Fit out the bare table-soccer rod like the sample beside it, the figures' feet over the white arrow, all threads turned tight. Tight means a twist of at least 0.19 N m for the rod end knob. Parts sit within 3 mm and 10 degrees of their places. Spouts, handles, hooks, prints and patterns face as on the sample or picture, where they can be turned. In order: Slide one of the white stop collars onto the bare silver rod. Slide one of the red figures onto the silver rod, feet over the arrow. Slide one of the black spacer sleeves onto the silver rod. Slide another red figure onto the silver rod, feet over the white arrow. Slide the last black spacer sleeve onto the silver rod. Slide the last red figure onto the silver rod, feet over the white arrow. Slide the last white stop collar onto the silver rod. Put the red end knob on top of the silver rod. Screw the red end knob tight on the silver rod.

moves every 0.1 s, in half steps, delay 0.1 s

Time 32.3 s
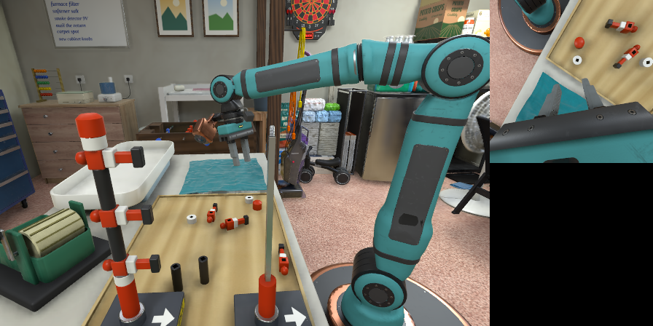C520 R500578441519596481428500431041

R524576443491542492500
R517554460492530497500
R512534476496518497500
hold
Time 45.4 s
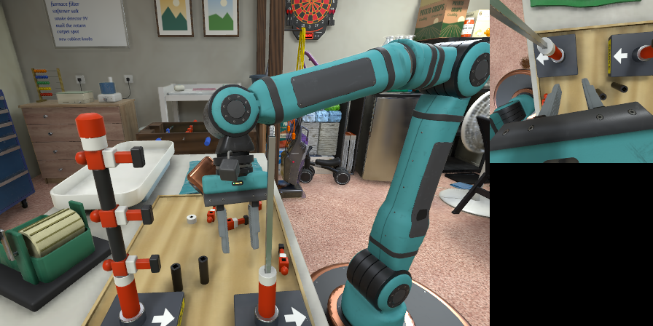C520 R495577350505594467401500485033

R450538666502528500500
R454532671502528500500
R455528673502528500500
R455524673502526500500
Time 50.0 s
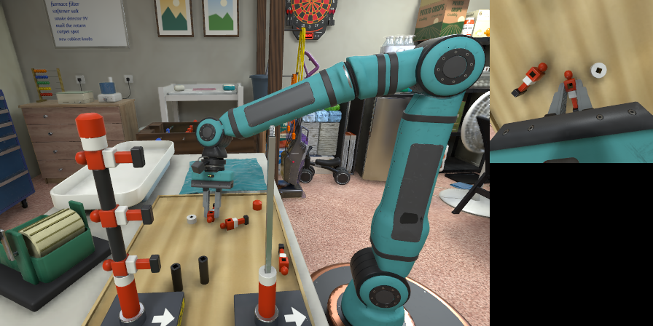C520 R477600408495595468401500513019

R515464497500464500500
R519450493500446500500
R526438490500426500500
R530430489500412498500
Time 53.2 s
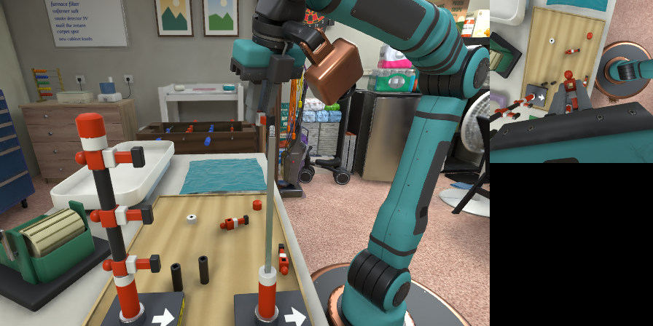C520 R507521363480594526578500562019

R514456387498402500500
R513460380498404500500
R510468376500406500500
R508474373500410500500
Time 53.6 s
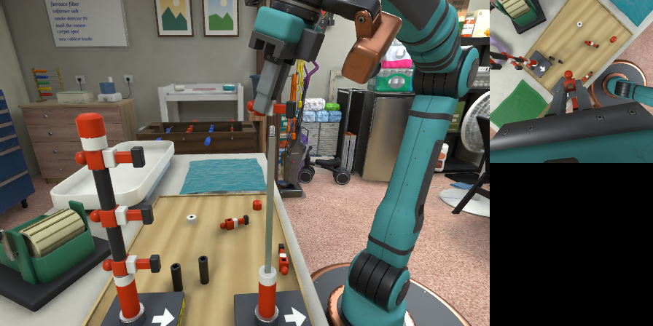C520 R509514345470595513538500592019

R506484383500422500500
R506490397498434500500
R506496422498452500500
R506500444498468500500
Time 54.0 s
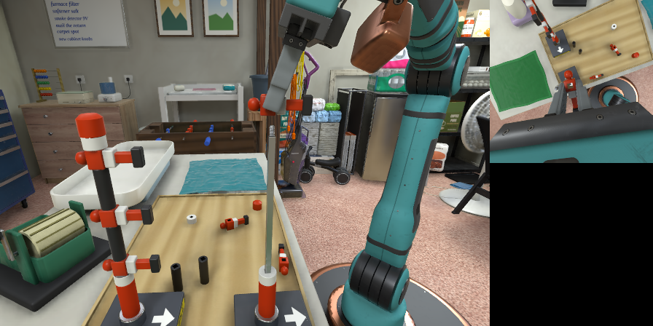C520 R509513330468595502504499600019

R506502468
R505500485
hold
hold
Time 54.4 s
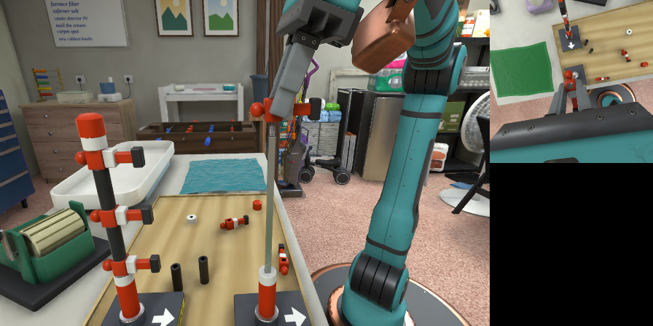C520 R509513325468595498494500600019

hold
R502498502
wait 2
R501498504
hold
R501498504
hold
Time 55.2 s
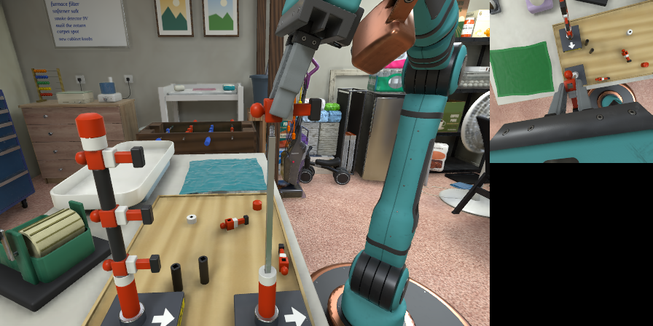C520 R509513325468595498494500600019

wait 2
R504502503
R504506503500498502500
R504510503
R502512502
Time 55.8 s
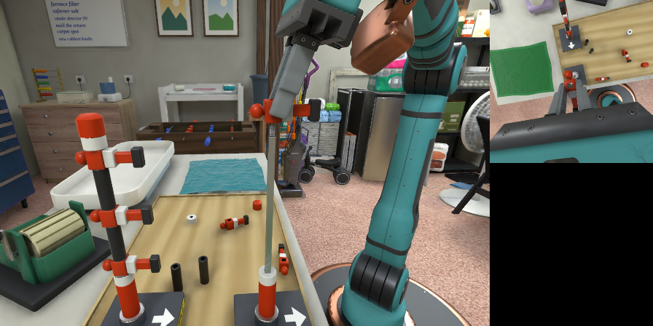C520 R509514325467595498494500600019

R502512502500500500500
R502512500
R502512500
R502512500
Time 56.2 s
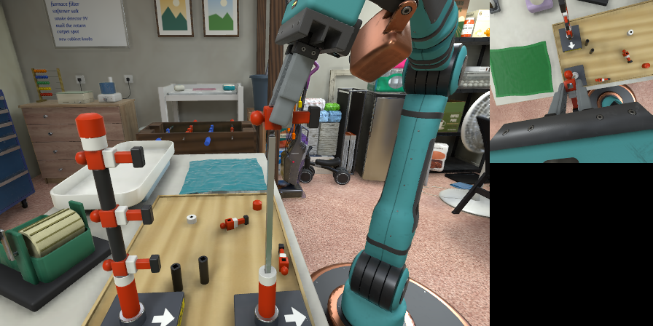C520 R509516325467594498493500600019

R502512500
R502512502
R502512502
R502512502
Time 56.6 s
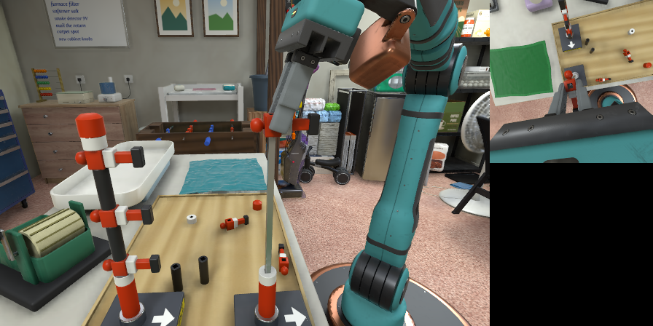C520 R509518325467594498493500600019

R504512501
R504512501
hold
hold
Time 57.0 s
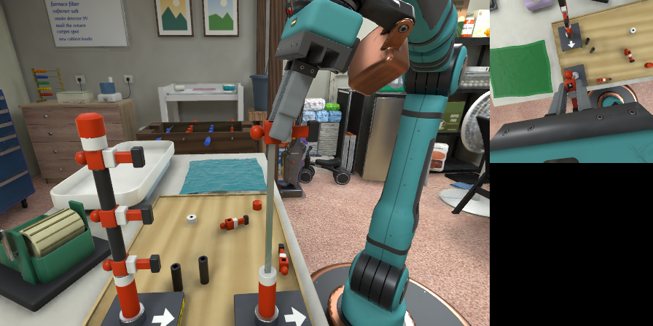C520 R509520325467594498494500600019

hold
hold
R502504502
R502512502
R500526502
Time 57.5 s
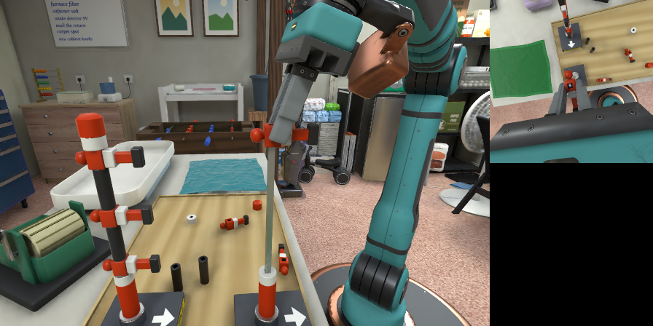C520 R509521325467594498493500600019

R500540500
R502558500
R502574500
R502590502
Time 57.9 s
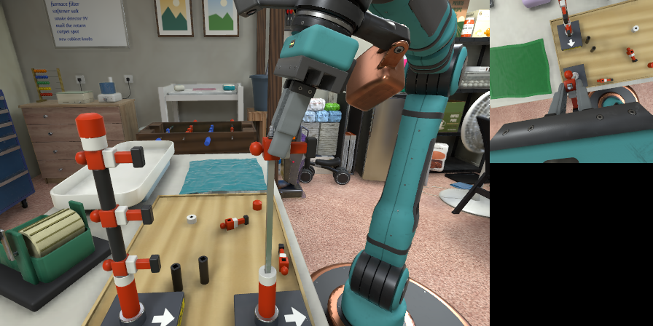C520 R509527325467594498493500600019

R502600502
R502608502
R502610502
R502610500
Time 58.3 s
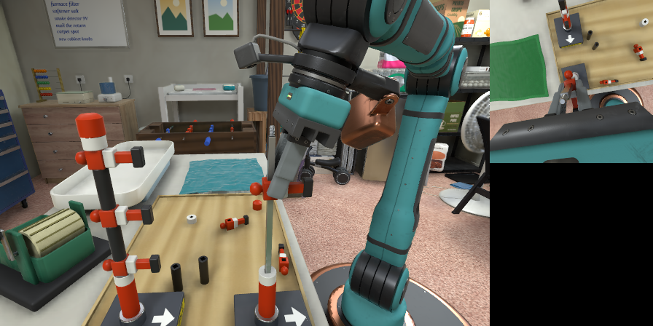C520 R509544325467594498494500600019

R502606500
R502596500
R502584502
R502570502
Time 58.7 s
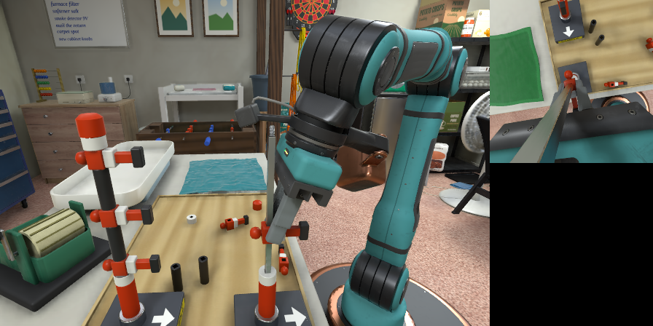C520 R509560325467594498494500600019

R502556502
R502540500
R502526500
R502514500
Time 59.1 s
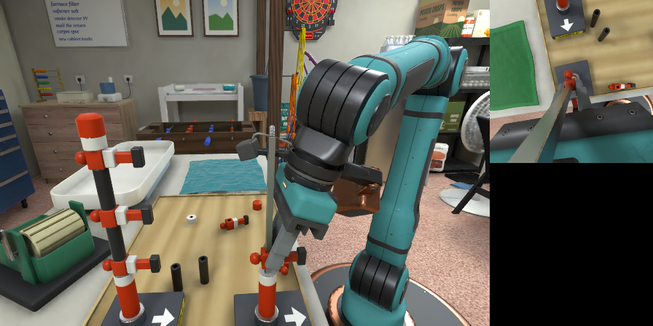C520 R509567325467594498493500600019

R502506502500500500527
hold
hold
hold
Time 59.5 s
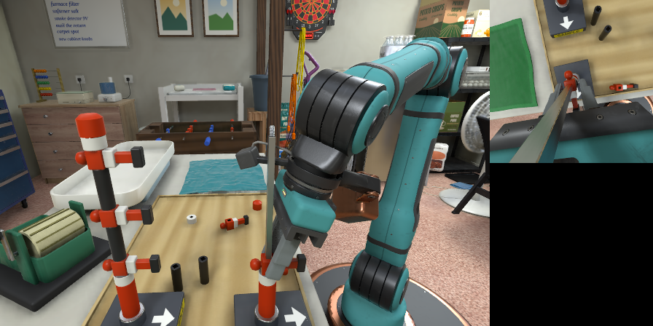C520 R509569325467594498493500600046

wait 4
R502498498
hold
hold
hold
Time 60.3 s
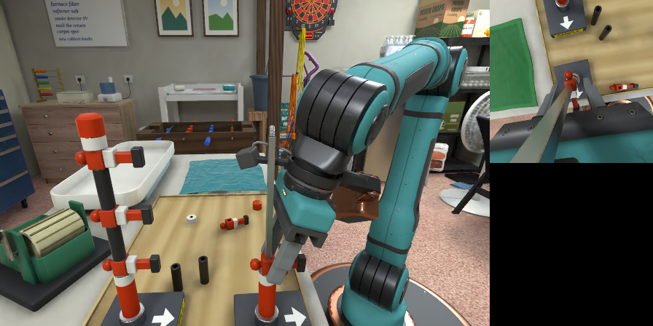C520 R509569325467594498493500600046

hold
R510494510
R520490516
R533484520
R543478520
R541462521
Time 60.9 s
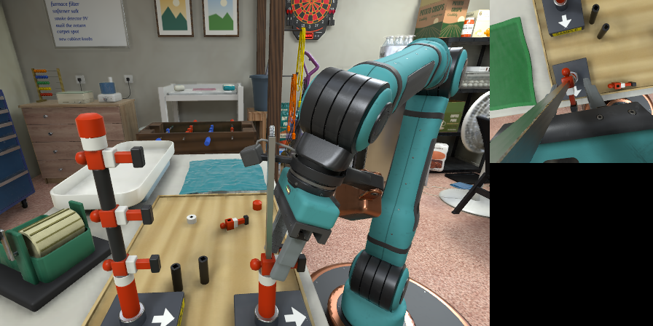C520 R512567327467594498493500600046

R534442528500502500492
R522410547500506500500
R515384564500512500493
R508366581500524500500
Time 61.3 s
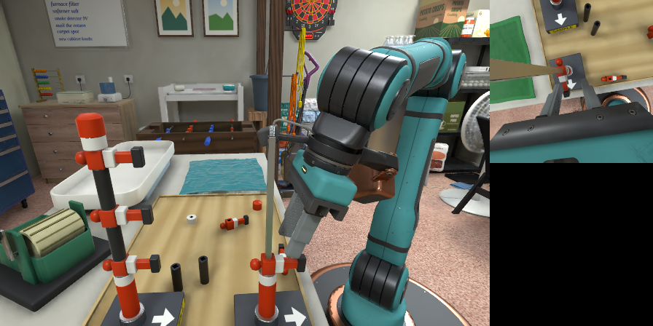C520 R517556333467595499496500600033

R504356592500536500500
R498360601500552500500
R493368606500564500500
R487384605502578500500
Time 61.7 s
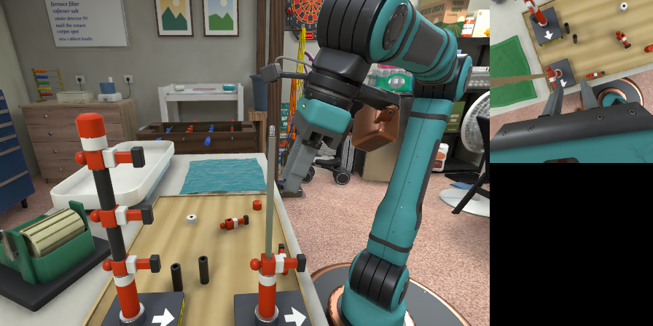C520 R517538345468595504513500599033

R482402602502588500500
R477424595502596500500
R474444587502600500500
R472464576502602500500
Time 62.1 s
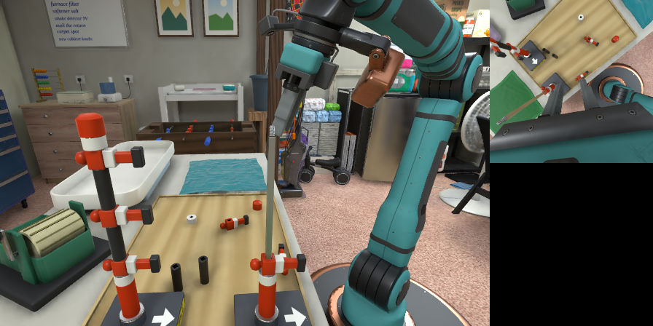C520 R514523360473595517554500584033

R472480568502604500500
R471494558502604500500
R471504552502604500500
R470514543502604500500
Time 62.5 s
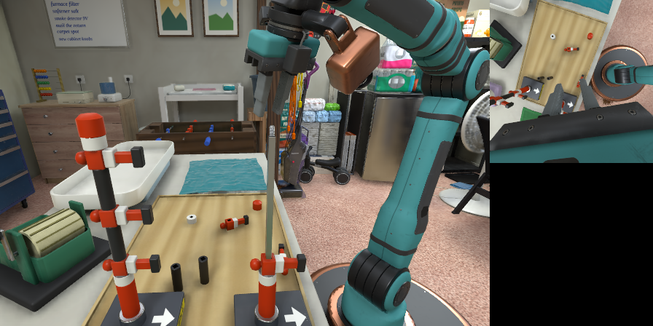C520 R509521371488595530593500538033

R467522535502604500500
R467532529502604500500
R466538520502604502500
R467546514500604500500
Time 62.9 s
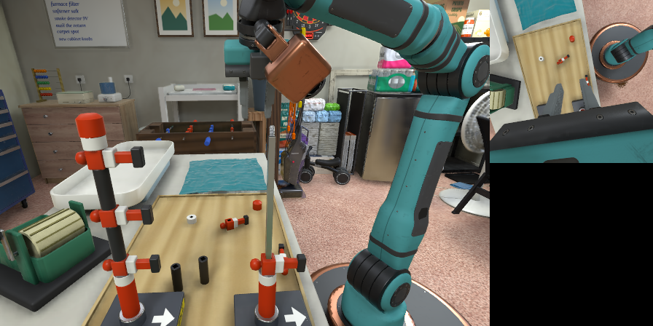C520 R504525376505595532599500484033

R468552509500604500500
R465560502500602500500
R464564496500602500500
R463570489502602500500
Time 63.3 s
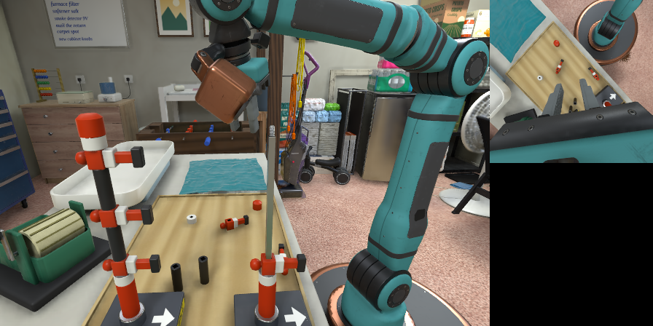C520 R499532377519595526581500441033

R464574484500602500500
R464582475500602500500
R462586471500600500500
R460592462500600500500
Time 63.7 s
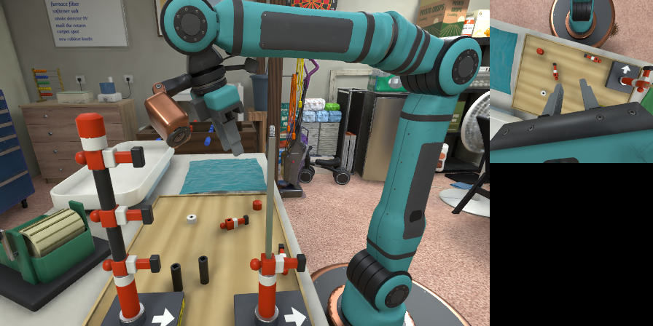C520 R493545373531594511534500406033

R459596456500600500500
R461600446500598502500
R460604440500596502500
R461606434500592502500
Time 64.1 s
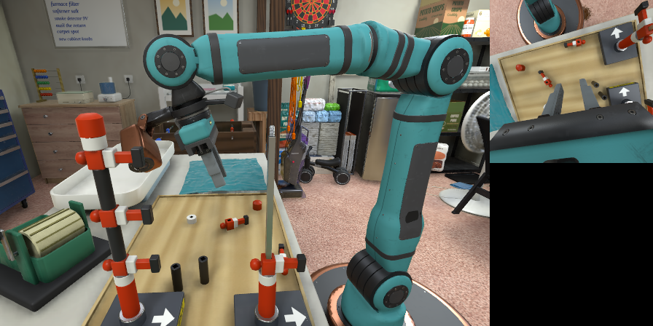C520 R486561366532595494483500401033

R462608430500586500500
R465600433500572500500
R472590440500558500500
R482568454500540502500
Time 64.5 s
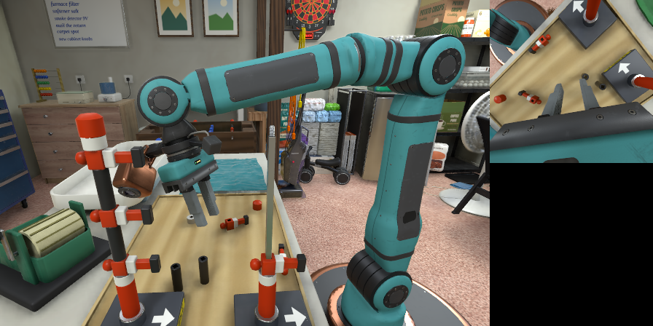C520 R481576356528594482445500416033

R489550470500526502500
hold
R497514493
R500504498
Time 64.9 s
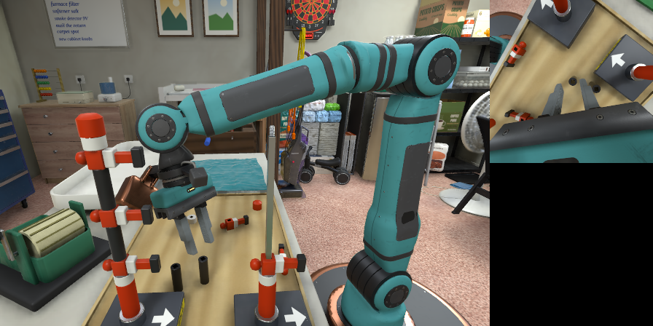C520 R479583352525595479436500423033

hold
hold
hold
R502504500
R502510502
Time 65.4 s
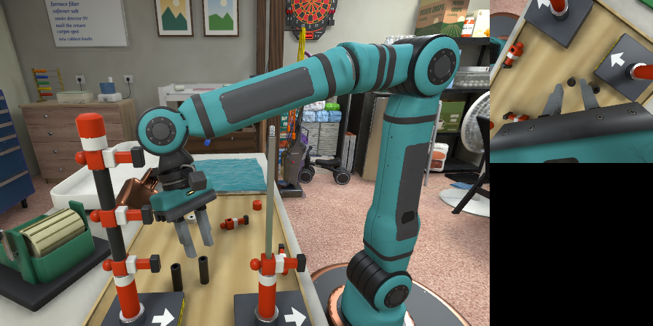C520 R479583352525595479436500423033

R502522502
R502532502
R502538500
R502538500
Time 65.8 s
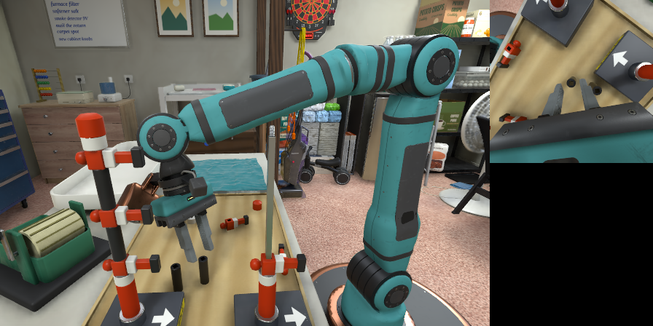C520 R479588352525595479436500423033

R502532500
R502522500
R502512500
hold
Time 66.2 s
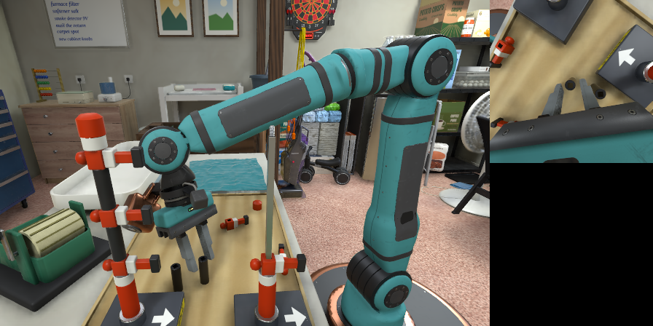C520 R479592352525595479436500423033

hold
hold
R502498500500500500492
hold
R502498500500500500492
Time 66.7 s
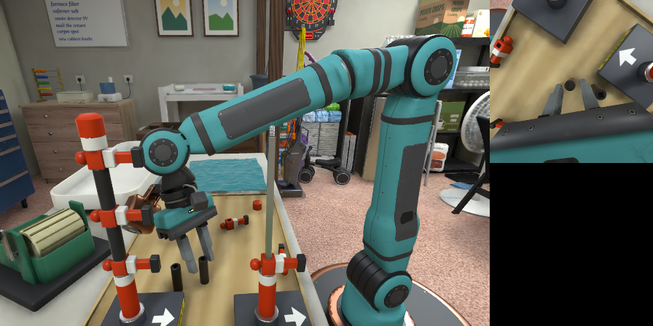C520 R479592352525595479436500423025

hold
R502498500500500500492
hold
hold
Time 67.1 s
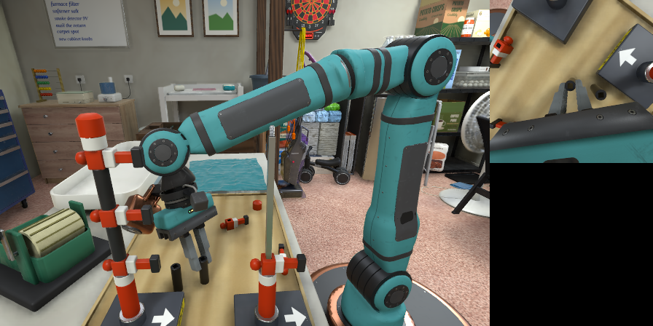C520 R479592352525595479436500423017

hold
R502498502500500500493
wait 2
R504486499
R509472494500502500500
R517444487500508500500
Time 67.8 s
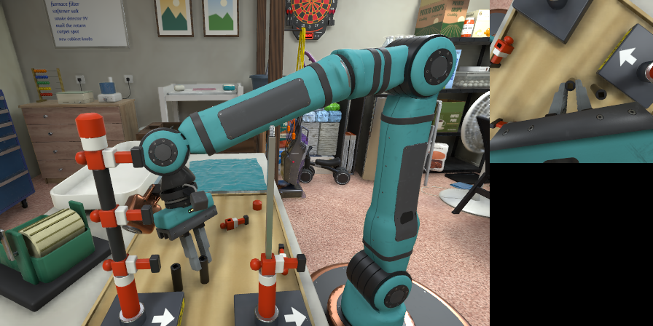C520 R479591352525595479436500423017

R528416479500512500500
R535384472500518500500
R542360467500522500500
R545344465498526500500
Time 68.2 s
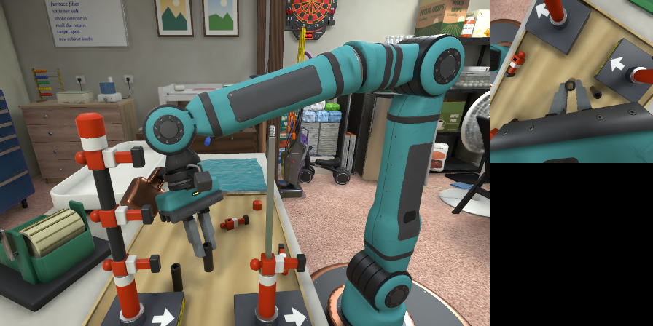C520 R483577348523595478430500428017

R547336466498528500500
R544334467498530500500
R544332469500530500500
R542332469500532500500
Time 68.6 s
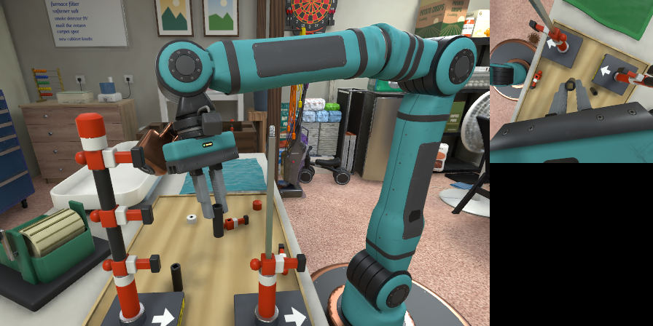C520 R490552343519595474420500440017

R544332469500532500500
R544334467498532500500
R547336464498532500500
R550342458498532500500
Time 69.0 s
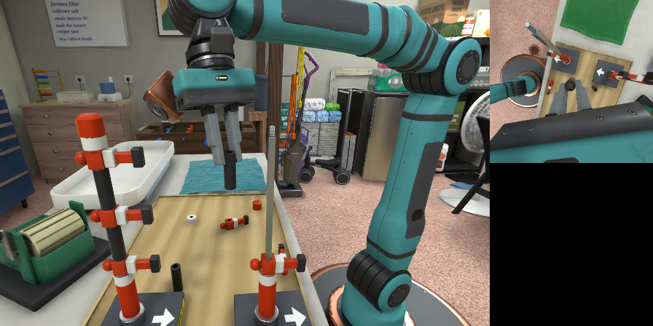C520 R497525337513595471410499456017

R555354453498532498500
R556382447498528498500
R556412447498524498500
R547450453500516500500
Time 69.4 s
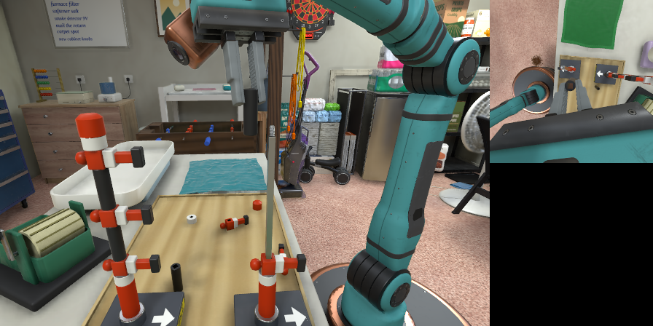C520 R504508331510595469405500469017

R537476464500510500500
R522492480500506500500
R512498490
hold
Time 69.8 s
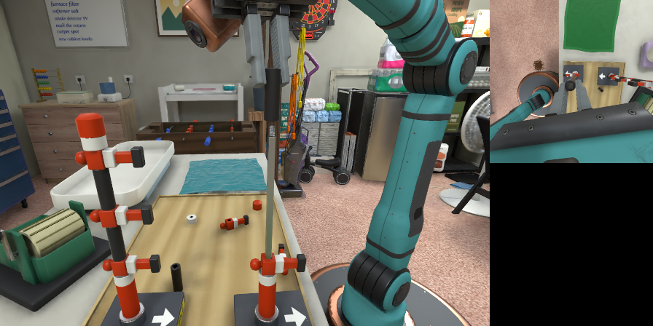C520 R508505326509595469404500473017

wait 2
R502500500
R502504500
R502508500
R502510500
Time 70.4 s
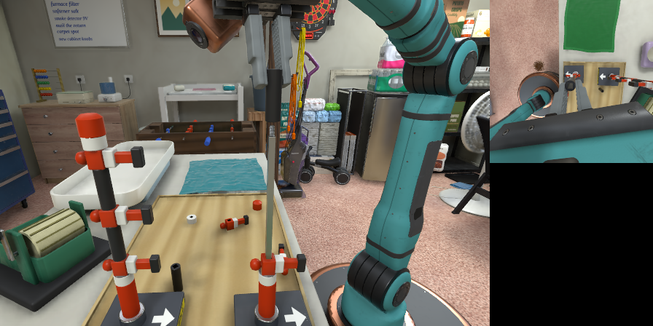C520 R508506326509595469404500473017

R502512500
R502512500
R502512500
R504512501
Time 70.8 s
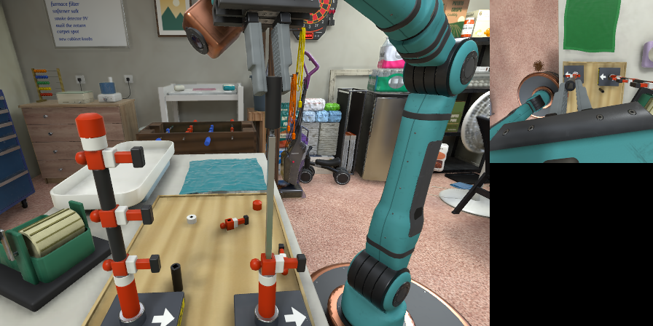C520 R508508326509595469404500473017

R504512503
R504512503
R502512502
R502512500
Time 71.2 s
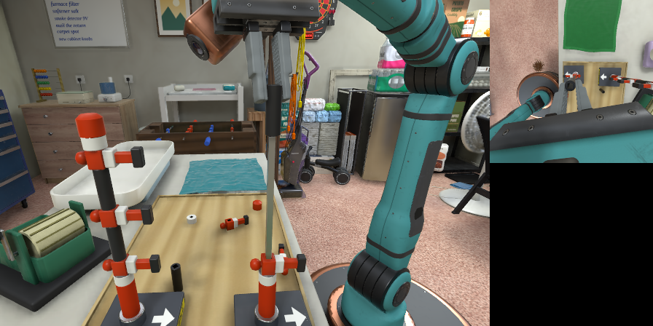C520 R508510326509595469404500473017

R502512500
R502512500
hold
R502506500
